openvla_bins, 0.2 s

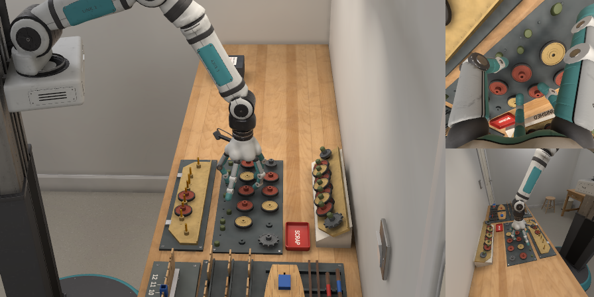R 61 92 1998, 3 85 52, 100 2 -9, 73, tips 0 -45 147, 111 -36 131, 26 36 146, -26 36 147, -110 -36 132. Base. Camera 1173, -4 -85 -52

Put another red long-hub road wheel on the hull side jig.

132 131 130 128 128 128 119 128 128 128 128 128 127 128 128 128 128 128 128 128 128 128 128 128 128
